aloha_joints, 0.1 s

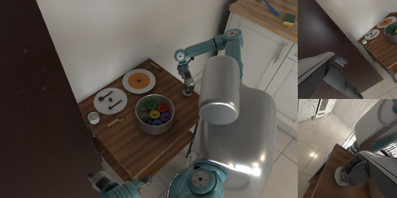R joints 86 89 -96 113 115 -84 -117, 291 -389 40, 0 0 -100, -71 71 0, 6, tips 15 35 124, 24 56 126, 6 56 125. L joints 73 96 -20 126 107 -84 17, 386 360 338, 0 0 -100, -94 34 0, 96, tips 15 12 123, 21 -106 124, 4 -106 125. Torso joints 205. Base. Camera 184 527 1116, 22 -57 -79, -93 -36 0
[1.269, 1.670, -0.354, 2.202, 1.860, -1.465, 0.302, 1.00, 0.015, 0.012, 0.123, 0.021, -0.106, 0.124, 0.004, -0.106, 0.125, 1.493, 1.551, -1.671, 1.980, 2.008, -1.465, -2.042, 0.06, 0.015, 0.035, 0.124, 0.024, 0.056, 0.126, 0.006, 0.056, 0.125, 0.205, 0.000, 0.000, 0.000]

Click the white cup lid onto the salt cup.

[1.269, 1.669, -0.354, 2.202, 1.860, -1.465, 0.302, 1.00, 0.015, 0.012, 0.123, 0.021, -0.106, 0.124, 0.004, -0.106, 0.125, 1.548, 1.570, -1.591, 2.010, 2.087, -1.497, -1.873, 0.00, 0.017, 0.050, 0.119, 0.022, 0.047, 0.123, 0.006, 0.049, 0.122, 0.205, 0.000, 0.000, 0.000]
